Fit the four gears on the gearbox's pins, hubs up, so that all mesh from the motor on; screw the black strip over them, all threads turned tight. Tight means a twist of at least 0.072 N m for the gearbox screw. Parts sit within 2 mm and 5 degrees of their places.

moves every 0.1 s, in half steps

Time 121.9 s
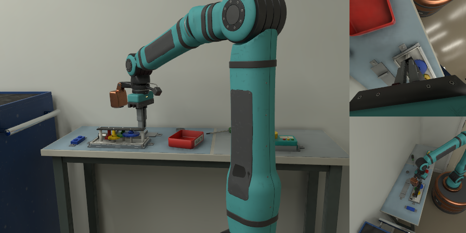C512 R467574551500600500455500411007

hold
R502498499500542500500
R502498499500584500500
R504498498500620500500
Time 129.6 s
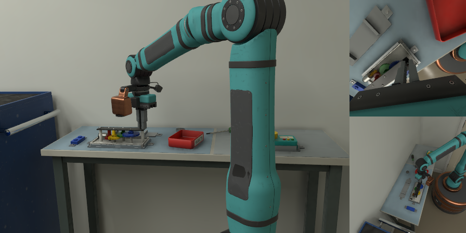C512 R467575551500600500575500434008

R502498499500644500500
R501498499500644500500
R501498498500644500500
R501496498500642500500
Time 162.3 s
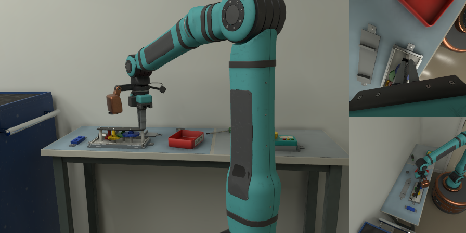C512 R467575551500600500535500406007

R501498498502644501500
R502496498502628500500
R502496498500600500500
R502496498500572500500
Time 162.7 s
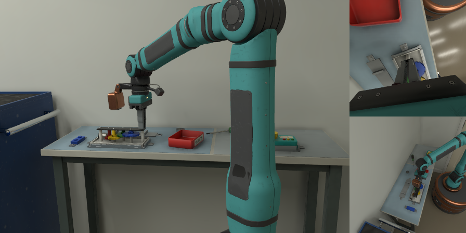C512 R467575551500600500465500406007

R501496497500556500500
R501496497500550500500
R502496499500548500500
R502496499500562500500
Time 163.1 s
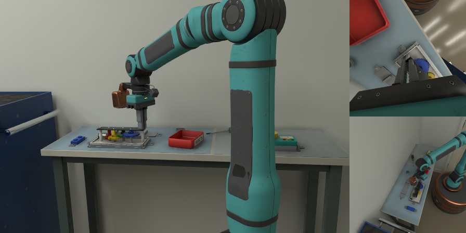C512 R467575551500600500439500421007

R502498499500590500500
R501498499500618500500
R503498497500634500500
R502496497501640498500
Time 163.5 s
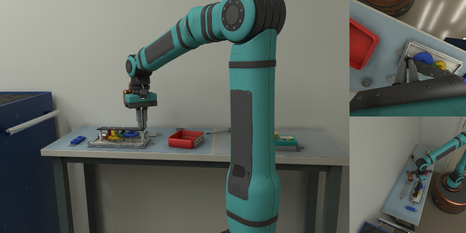C512 R467575551500600500406500465007

R501496496501642498500
R500496498500644498500
R502496498500644500500
R502498500500644500500
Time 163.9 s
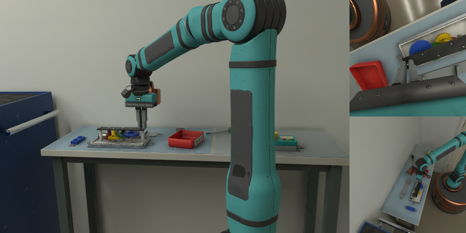C512 R467575551500600500409500541007

R502498499500644500500
R502496499500644500500
R501496499499644499500
R501498498500468500500
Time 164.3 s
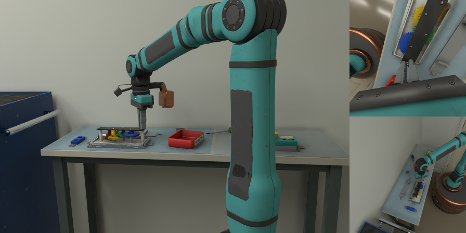C512 R468575551500600500465500594007

hold
hold
hold
hold
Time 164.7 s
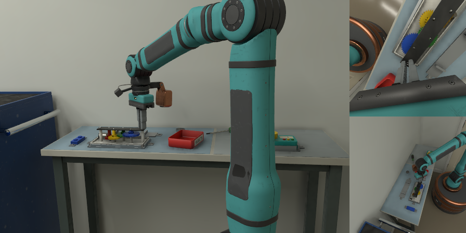C512 R467575551500600500439500579007

R502498497502538501500
R503498497500590500500
R502498497500630500500
R503498499498646499500
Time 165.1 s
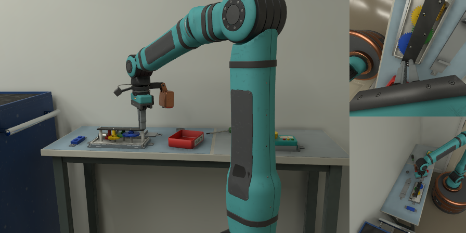C512 R468575551499600500468500595007

R503498499499650497500
R502498498500644498500
R500498498500606500500
hold
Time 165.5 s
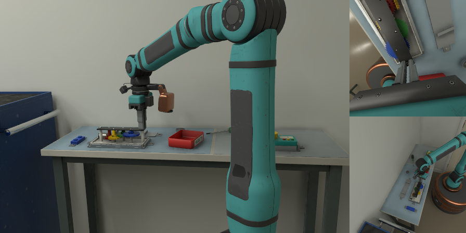C512 R468575551501600500542500591008

hold
R502498499500508500500
hold
hold
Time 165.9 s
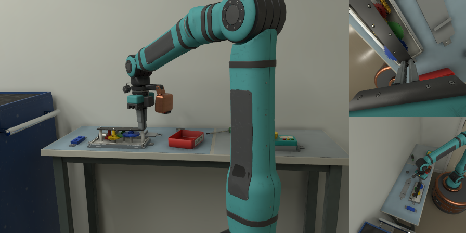C512 R468575551500600500552500586007

hold
R502498499500500500522
hold
hold
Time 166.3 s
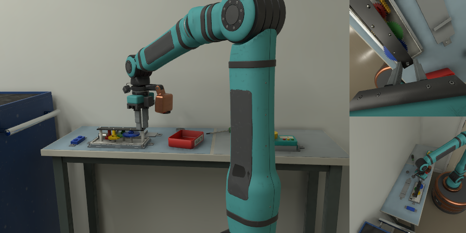C512 R468575551500600500552500585029

hold
R502486496
R502470496
R501444497
R501414497
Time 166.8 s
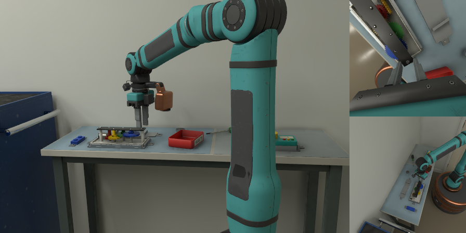C512 R468572551500600500552500585029

R502392499
R502378499
R502382499
R501394497
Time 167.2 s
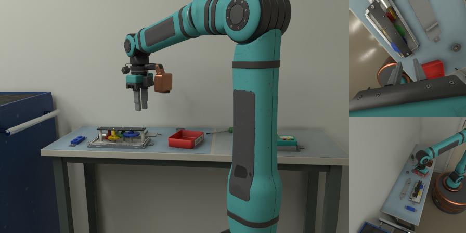C512 R468555551500600500552500585029

R502416496
R502440496
R503462498
hold
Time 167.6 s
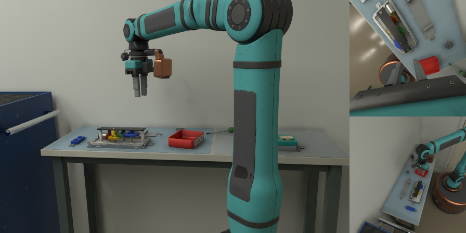C512 R468544551500600500552500585029

hold
hold
hold
hold
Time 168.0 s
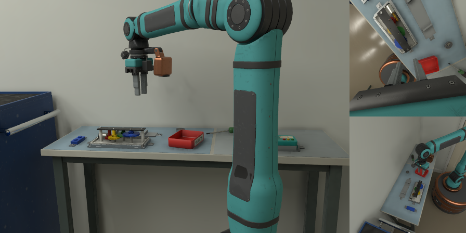C512 R468543551500600500552500585029

hold
hold
hold
hold
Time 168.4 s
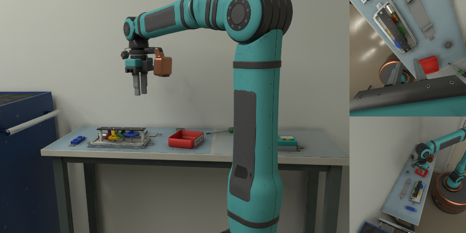C512 R468543551500600500552500585029

done
